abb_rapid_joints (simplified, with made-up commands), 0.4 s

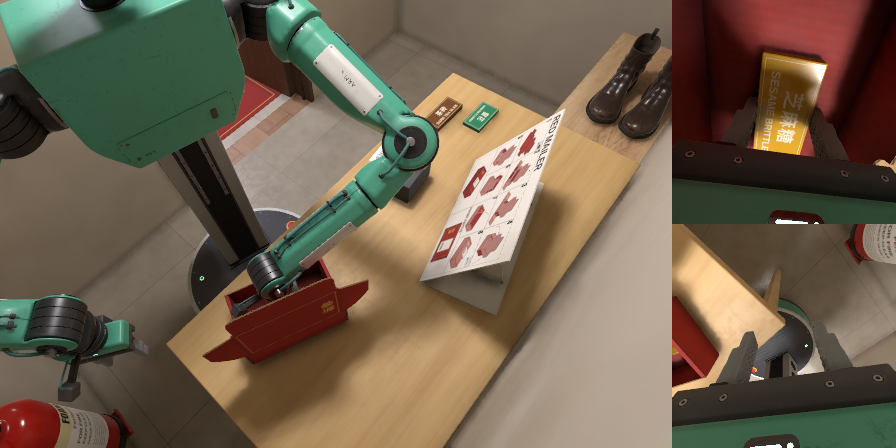R joints 82 71 -107 130 72 -74 82, 399 -317 173, 0 0 -100, -33 -94 0, 60. L joints 70 16 -112 99 64 -68 -6, 439 1 18, 0 0 -100, -99 15 0, 54. Torso joints 758. Base. Camera 828 -22 994, -46 22 -86, 54 84 -8
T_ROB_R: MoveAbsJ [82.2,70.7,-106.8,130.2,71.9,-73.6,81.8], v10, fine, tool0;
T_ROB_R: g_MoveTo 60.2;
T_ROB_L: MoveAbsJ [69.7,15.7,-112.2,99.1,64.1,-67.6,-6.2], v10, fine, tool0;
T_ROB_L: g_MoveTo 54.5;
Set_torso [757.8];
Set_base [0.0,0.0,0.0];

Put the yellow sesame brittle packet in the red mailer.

T_ROB_R: MoveAbsJ [82.2,70.7,-106.7,130.2,71.9,-73.6,81.8], v10, fine, tool0;
T_ROB_L: MoveAbsJ [69.8,15.7,-112.1,99.2,64.2,-67.7,-6.2], v10, fine, tool0;
T_ROB_L: g_MoveTo 68.5;
Set_base [-0.1,0.0,0.0];
